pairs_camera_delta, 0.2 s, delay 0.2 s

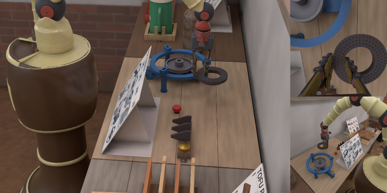R 240 -107 1955, 1 84 54, 99 6 -10, 29. Base. Camera 1130, -1 -84 -55

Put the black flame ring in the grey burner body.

position x=-56 y=-63 z=+57 rotation rx=+0.3 ry=+0.1 rz=-0.2 grip=-29 | base forward=+0 left=+0 turn_left=+0.0
